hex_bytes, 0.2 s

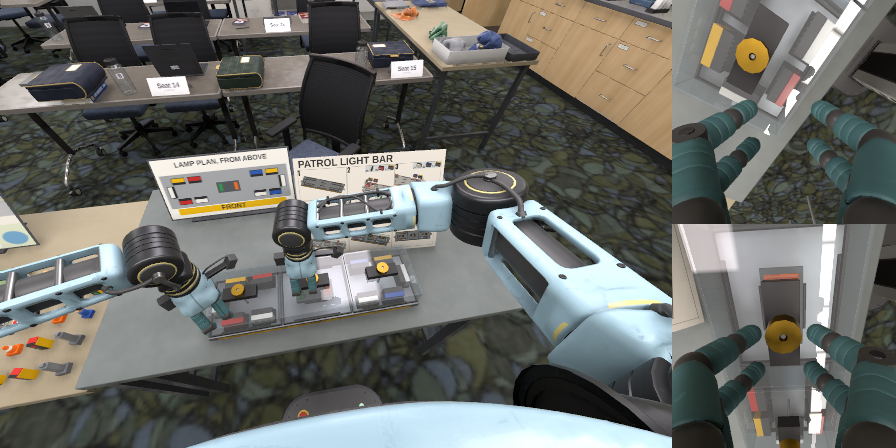R -75 567 264, 0 100 0, 13 0 -99, 36, tips 18 -26 131, 19 27 131, -19 26 131, -19 -25 131. L -259 531 179, 0 100 0, 65 -1 -76, 43, tips 19 30 131, 19 -30 131, -19 -30 131, -19 29 131. Base. Camera 1531, 0 79 61, 100 0 0

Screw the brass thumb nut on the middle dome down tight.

8018497FA8027FF409ABF8008008008008008008008008008008008008008008008008008009BE800800800800800800800800800800800800800800800
